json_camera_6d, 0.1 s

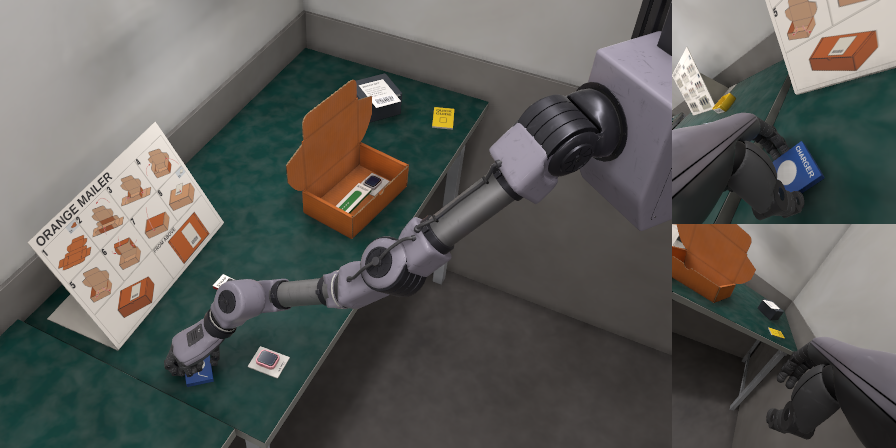R 628 -179 1862, -13 58 80, -64 -67 37, 36, tips 15 21 124, 23 72 125, 5 72 125, -13 73 121, -34 73 109. L -287 288 1571, 0 70 71, 97 -17 17, 51, tips 15 -13 124, 23 -79 125, 5 -79 125, -11 -40 64, -27 -38 58. Base. Camera 2112, 0 -70 -71
{"right": {"position": [0.628, -0.179, 1.862], "rotation": [-0.756, 0.466, -0.460, -0.641, -0.669, 0.375], "gripper": 0.036, "thumb": [0.015, 0.021, 0.124], "index": [0.023, 0.072, 0.125], "middle": [0.005, 0.072, 0.125], "ring": [-0.013, 0.073, 0.121], "little": [-0.034, 0.073, 0.109]}, "left": {"position": [-0.287, 0.288, 1.571], "rotation": [-0.242, -0.689, 0.683, 0.970, -0.172, 0.170], "gripper": 0.051, "thumb": [0.015, -0.013, 0.124], "index": [0.023, -0.079, 0.125], "middle": [0.005, -0.079, 0.125], "ring": [-0.011, -0.040, 0.064], "little": [-0.027, -0.038, 0.058]}, "base": [0.000, 0.000, 0.000]}

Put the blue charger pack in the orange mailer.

{"right": {"position": [0.627, -0.179, 1.862], "rotation": [-0.756, 0.466, -0.460, -0.641, -0.669, 0.375], "gripper": 0.036, "thumb": [0.015, 0.020, 0.124], "index": [0.023, 0.071, 0.126], "middle": [0.005, 0.071, 0.125], "ring": [-0.013, 0.072, 0.121], "little": [-0.034, 0.073, 0.109]}, "left": {"position": [-0.287, 0.280, 1.563], "rotation": [-0.242, -0.689, 0.683, 0.970, -0.172, 0.170], "gripper": 0.035, "thumb": [0.016, -0.031, 0.122], "index": [0.022, -0.069, 0.124], "middle": [0.005, -0.069, 0.123], "ring": [-0.011, -0.040, 0.061], "little": [-0.027, -0.038, 0.056]}, "base": [0.000, 0.000, 0.000]}
